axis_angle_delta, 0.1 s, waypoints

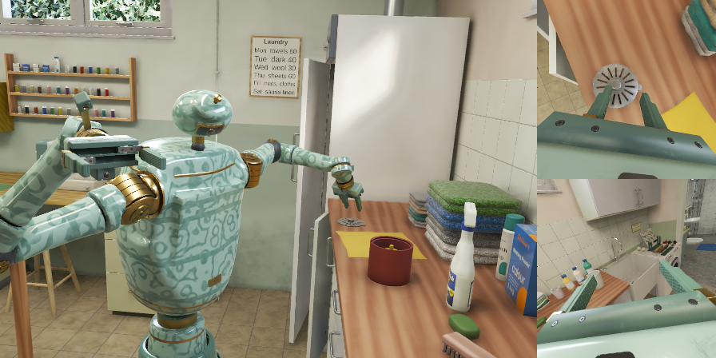R 376 -489 424, 95 -29 -7, -29 -96 1, 110. L 290 697 81, 8 55 -83, 99 -13 1, 49. Base. Camera 928 -931 558, -53 82 -22, 84 55 4

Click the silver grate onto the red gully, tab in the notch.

right position: 0.0 0.0 0.0
left position: -1.5 1.8 -1.8; rotation: -0.02 0.09 1.00 5.4
